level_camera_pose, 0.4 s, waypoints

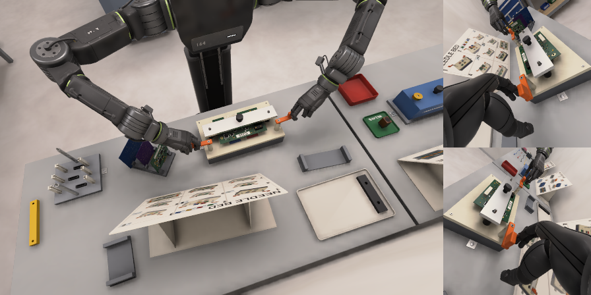R -162 660 349, 0 100 0, 100 0 4, 50, tips 13 8 105, 19 71 105, 6 71 105, -9 34 55, -18 33 50. L 235 661 472, 1 100 -1, 84 0 54, 50, tips 12 -8 105, 20 -71 105, 6 -71 105, -8 -34 55, -18 -33 50. Base. Camera 794, -6 89 46, 100 7 0
R459665337500600500600500504050t500500500i500500500m500500500r500500500l500500500 L559665368501600499584500554050t500500500i500500500m500500500r500500500l500500500 B500500500

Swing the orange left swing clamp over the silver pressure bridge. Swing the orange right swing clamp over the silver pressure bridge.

R458665344500600500600500505050 L556665375500600499585500553050t501500500i500501500
